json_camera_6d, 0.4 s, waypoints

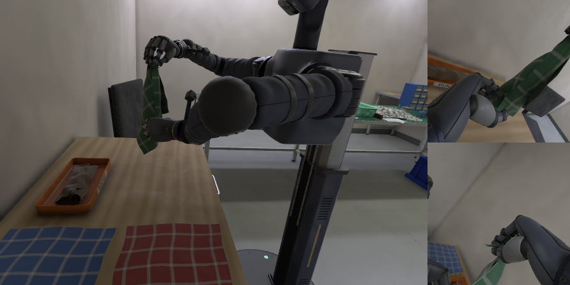R -191 -260 830, -40 82 -42, -21 -53 -82, 0, tips 15 38 125, 21 50 126, 5 49 126, -12 47 122, -28 49 110. L -187 -65 879, -20 -10 97, 98 2 21, 29, tips 15 -25 124, 21 -70 125, 4 -69 125, -13 -70 122, -27 -72 109. Base. Camera 1279, 9 -93 -36
{"right": {"position": [-0.191, -0.260, 0.830], "rotation": [0.894, 0.237, -0.381, -0.211, -0.527, -0.823], "gripper": 0.000, "thumb": [0.015, 0.038, 0.125], "index": [0.021, 0.050, 0.126], "middle": [0.005, 0.049, 0.126], "ring": [-0.012, 0.047, 0.122], "little": [-0.028, 0.049, 0.110]}, "left": {"position": [-0.187, -0.065, 0.879], "rotation": [0.037, -0.995, -0.093, 0.978, 0.018, 0.206], "gripper": 0.029, "thumb": [0.015, -0.025, 0.124], "index": [0.021, -0.070, 0.125], "middle": [0.004, -0.069, 0.125], "ring": [-0.013, -0.070, 0.122], "little": [-0.027, -0.072, 0.109]}, "base": [0.000, 0.000, 0.000]}

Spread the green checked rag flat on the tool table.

{"right": {"position": [-0.191, -0.260, 0.830], "rotation": [0.894, 0.237, -0.380, -0.211, -0.527, -0.823], "gripper": 0.000, "thumb": [0.017, 0.054, 0.119], "index": [0.020, 0.041, 0.122], "middle": [0.004, 0.044, 0.123], "ring": [-0.012, 0.047, 0.122], "little": [-0.028, 0.049, 0.110]}, "left": {"position": [-0.190, -0.067, 0.898], "rotation": [0.037, -0.995, -0.092, 0.978, 0.018, 0.208], "gripper": 0.030, "thumb": [0.015, -0.024, 0.124], "index": [0.021, -0.070, 0.126], "middle": [0.004, -0.069, 0.125], "ring": [-0.013, -0.070, 0.122], "little": [-0.027, -0.072, 0.109]}, "base": [0.000, 0.000, 0.000]}
